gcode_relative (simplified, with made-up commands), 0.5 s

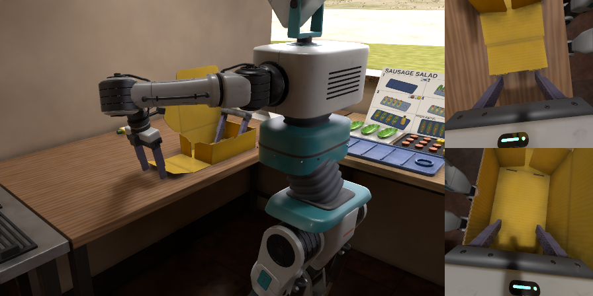R 468 -96 19, -2 42 -90, 100 6 0, 96. L 447 275 19, 2 -24 -97, -100 -6 0, 88. Base. Camera -564 927 550, 67 -65 -36, -69 -72 0

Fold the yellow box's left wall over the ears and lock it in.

T1 G91 G1 X0.0 Y0.0 Z0.0 A0.0 B0.0 C0.0 S96.1
T2 G91 G1 X3.8 Y-26.4 Z24.5 A-2.6 B-0.1 C0.0 S87.8
